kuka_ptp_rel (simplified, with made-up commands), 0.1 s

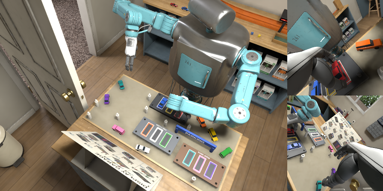R joints 126 76 -87 133 95 -76 35, 403 -250 1110, 0 0 -100, 90 44 0, 80, tips 15 0 124, 21 94 125, 4 94 125. L joints 85 21 -84 94 114 -99 -98, 368 69 909, 0 0 -100, 99 10 0, 68, tips 15 -5 124, 21 -88 125, 4 -89 125. Torso joints 269. Base. Camera 1009 279 1910, -48 -35 -81, -62 79 2

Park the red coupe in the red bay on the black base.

R: GRIP(79.7)
L: PTP_REL {A1 -0.14, A2 -0.01, A3 -0.07, A4 -0.06, A5 -0.17, A6 0.09, A7 -0.12}
L: GRIP(53.0)
